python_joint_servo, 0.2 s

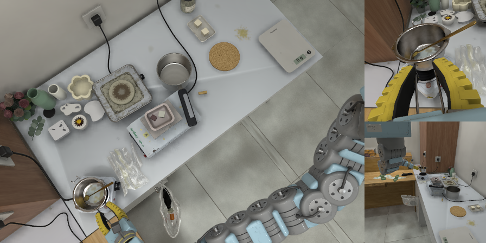R joints -32 23 20 4 -47 -25 -96, 811 -251 164, 15 -87 -48, -99 -16 0, 26. Torso joints 198. Base. Camera 550 -170 1128, -14 -17 -98, -80 60 1
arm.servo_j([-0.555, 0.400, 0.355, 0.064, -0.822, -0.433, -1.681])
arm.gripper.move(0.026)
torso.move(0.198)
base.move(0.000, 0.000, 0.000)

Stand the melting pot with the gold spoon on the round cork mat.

arm.servo_j([-0.725, 0.394, 0.472, 0.074, -0.732, -0.437, -1.775])
arm.gripper.move(0.001)
